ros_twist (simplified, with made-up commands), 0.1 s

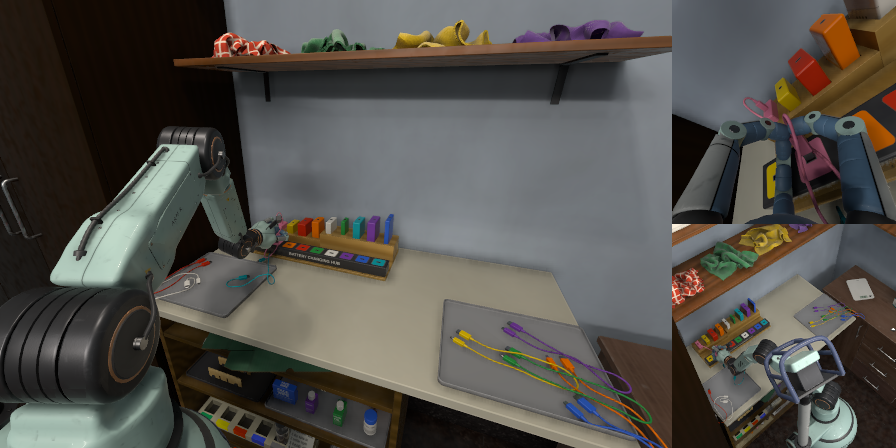R 720 222 84, 97 5 -25, -22 -29 -93, 2, tips 0 -1 133, 12 6 133, -11 6 132. Base. Camera -144 -360 551, 85 35 -40, 38 -93 0

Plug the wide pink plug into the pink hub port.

twist: {linear: {x: -0.032, y: 0.005, z: -0.016}, angular: {x: 0.03, y: 0.16, z: 0.00}}
gripper: {position: 0.000}
thumb: {thumb_x: 0.000, thumb_y: 0.000, thumb_z: 0.000}
index: {index_x: 0.000, index_y: 0.000, index_z: 0.000}
middle: {middle_x: 0.000, middle_y: 0.000, middle_z: 0.000}
cmd_vel: {linear: {x: 0.000, y: 0.000}, angular: {z: 0.00}}
